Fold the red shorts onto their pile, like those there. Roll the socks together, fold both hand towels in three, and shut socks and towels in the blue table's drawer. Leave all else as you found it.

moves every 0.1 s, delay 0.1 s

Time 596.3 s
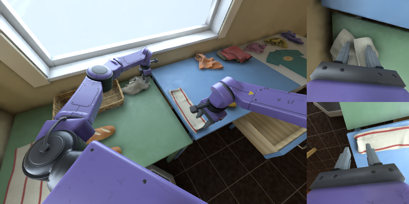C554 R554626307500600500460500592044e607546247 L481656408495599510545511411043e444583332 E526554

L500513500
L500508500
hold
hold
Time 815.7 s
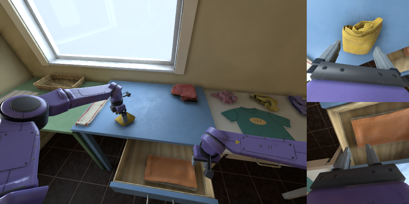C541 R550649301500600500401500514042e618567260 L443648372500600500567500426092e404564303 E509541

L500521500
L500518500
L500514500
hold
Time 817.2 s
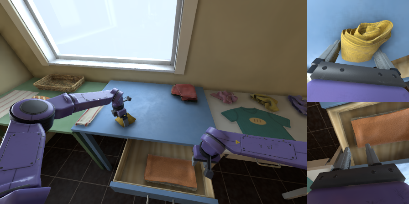C541 R550649301500600500401500514042e618567260 L443656372500600500567500426092e405569305 E509541

L501501501500500500489
L502502502
L502501502
hold
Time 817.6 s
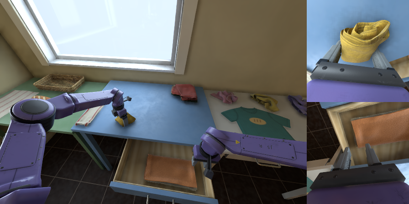C541 R550649301500600500401500514042e618567260 L444656372501600500567499426081e405569305 E509541

hold
hold
L500501501501500501490
L501501501501500501490
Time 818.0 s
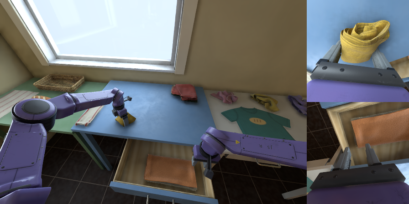C541 R550649301500600500401500514042e618567260 L444656372500600500567500426072e405569305 E509541

hold
L500501501500500500503
hold
L500501501500500500490
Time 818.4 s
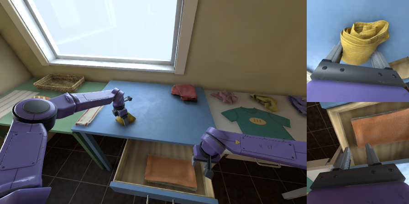C541 R550649301500600500401500514042e618567260 L444657373500600500567500425075e406569305 E509541

L500501500500500500490
hold
L500501500500500500503
L500501500500500500495
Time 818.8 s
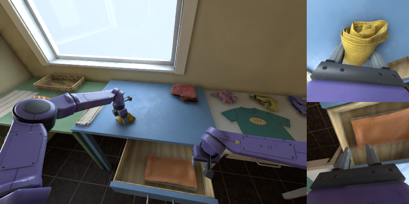C541 R550649301500600500401500514042e618567260 L444657373500600500567500425068e406569305 E509541

hold
L500500500
hold
L500500500500500500493
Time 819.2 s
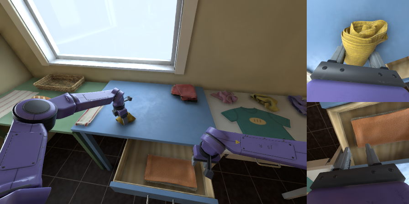C541 R550649301500600500401500514042e618567260 L444657373500600500567500425060e406569305 E509541

hold
L500500500500500500496
hold
hold
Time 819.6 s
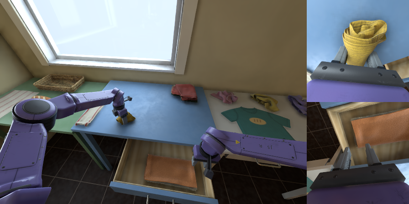C541 R550649301500600500401500514042e618567260 L444657373500600500567500425049e406569305 E509541

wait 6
L500501500500500501493
hold
hold
hold
L499500500500500500494
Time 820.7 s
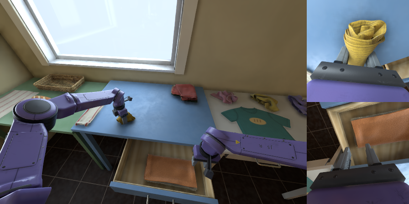C541 R550649301500600500401500514042e618567260 L444657373500600500567500425043e406569306 E509541

hold
L500500500500500500493
L500501500
hold
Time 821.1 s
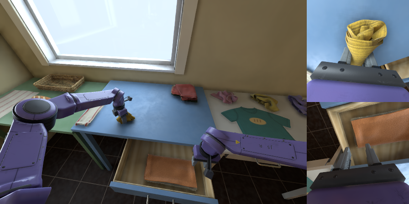C541 R550649301500600500401500514042e618567260 L444656373500600500567500425031e406569305 E509541

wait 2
L500500500
L500499500
L500497500
L500495500
L500493500
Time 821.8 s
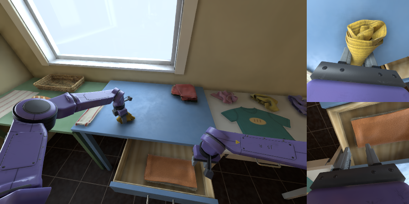C541 R550649301500600500401500514042e618567260 L444656373500600500567500425031e406569305 E509541

L500492500
L500491500
L500491500
L500492500
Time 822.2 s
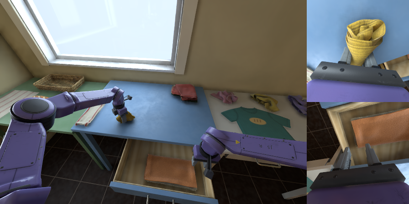C541 R550649301500600500401500514042e618567260 L444654372499600500567500425031e405567305 E509541

L500494500
L500496500
hold
hold
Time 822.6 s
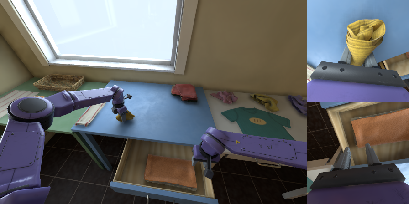C541 R550649301500600500401500514042e618567260 L444652373500600500567500425031e405567305 E509541

hold
L502496497500498500500
L504493493500497500500
L507487487500495500500
L509484482500494500500
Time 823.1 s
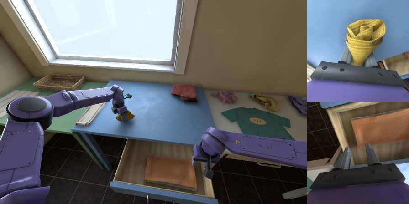C541 R550649301500600500401500514042e618567260 L445651371500600500568500427031e404565304 E509541

L512485478500492500500
L514489474500490500500
L516494471500489499500
L517497469500488499500e492489493
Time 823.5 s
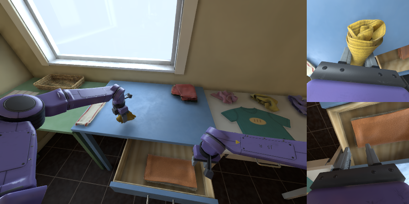C541 R550649301500600500401500514042e618567260 L449646365499600500574501433031e401562301 E509541

L517498468500488500500e493490493
L518499467500487500500
L518499466500487500500
L518499466499487500500
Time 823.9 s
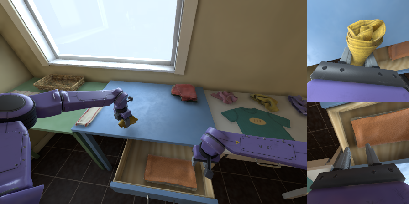C541 R550650301500600500401500514042e618567260 L453646356500600501582501442031e399560300 E509541

L518499466499487500500
L518499465499487500500
L517500465500488500500
L516500465500488500500
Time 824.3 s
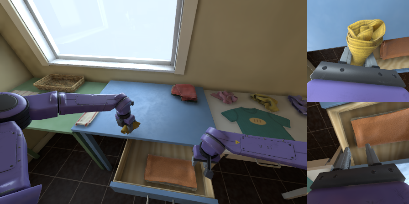C541 R550650301500600500401500514042e618567260 L460646344500600500590500456031e398558298 E509541

L514499465500488500500
L513500465500487500500
L511501465499488500500
L510503464499490500500
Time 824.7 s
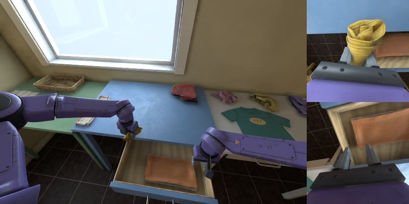C541 R550650301500600500401500514042e618567260 L464646332499600501595501469031e397557297 E509541

L509507463500492500500
L508511462500492500500
L507515463500493500500
L506518466499493499500
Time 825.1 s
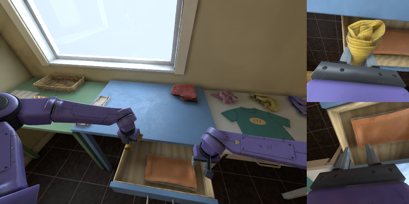C541 R550650301500600500401500514042e618567260 L467648321499600501598501478031e396557296 E509541

L504521472499494499500
L502524478500495500500
L501528483500496500500
L501532487
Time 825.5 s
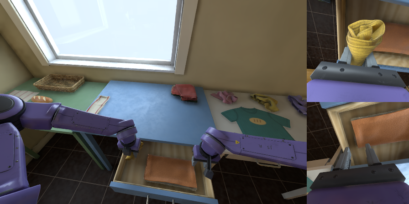C541 R550650301500600500401500514042e618567260 L468655312500600500599500485031e397560298 E509541

L501536491
L500538494
L500538497
L500537498
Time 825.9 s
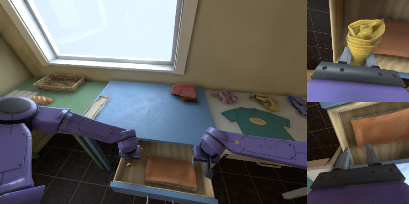C541 R550650301500600500401500514042e618567260 L469666309500600500599500486031e400566302 E509541

L500535499
L500532499
L500526500
L500520500
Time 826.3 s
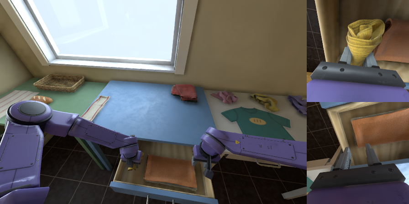C541 R550650301500600500401500514042e618567260 L469677309500600500599500486031e403572304 E509541

L500512500
hold
hold
hold
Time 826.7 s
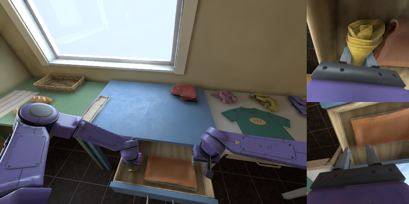C541 R550650301500600500401500514042e618567260 L469681309500600500599500486031e404574305 E509541

hold
L500503500
L500506500
L500509500
L500510500
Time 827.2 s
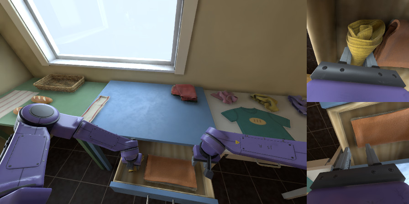C541 R550650301500600500401500514042e618567260 L469683309500600500599500486031e404575305 E509541

L500511500
L500510500
L500508500
L500506500
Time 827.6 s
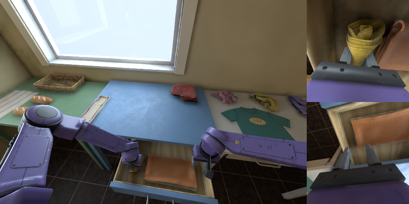C541 R550650301500600500401500514042e618567260 L469686309500600500599500486031e405576306 E509541

hold
hold
L500501500
hold
hold
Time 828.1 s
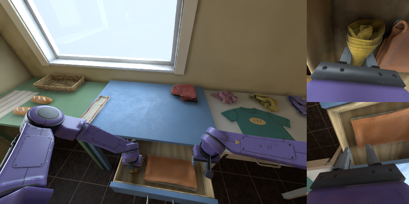C541 R550650301500600500401500514042e618567260 L469687309500600500599500486031e406577306 E509541

L500500500500500500509
hold
L500499500500500500512
hold
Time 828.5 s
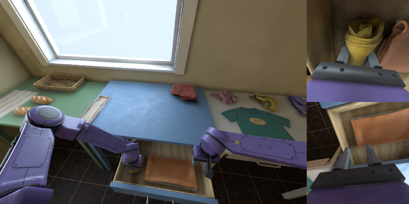C541 R550650301500600500401500514042e618567260 L469687309500600500599500486048e406577306 E509541

hold
hold
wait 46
L500500500500500500508
hold
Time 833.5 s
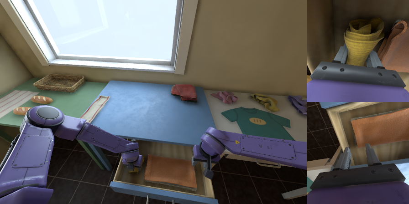C541 R550650301500600500401500514042e618567260 L469687309500600500599500486056e406577306 E509541

L500499500500500500508
hold
hold
hold
